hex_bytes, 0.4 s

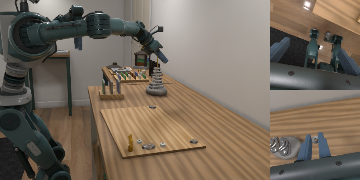R 150 167 1248, 67 71 22, 31 -1 -95, 15. L -336 136 1519, 0 100 0, 40 0 -92, 110. Base. Camera 387, 0 25 97, 100 -2 0

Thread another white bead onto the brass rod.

9963957CF98E81368CFFF800800800800800800000800800800
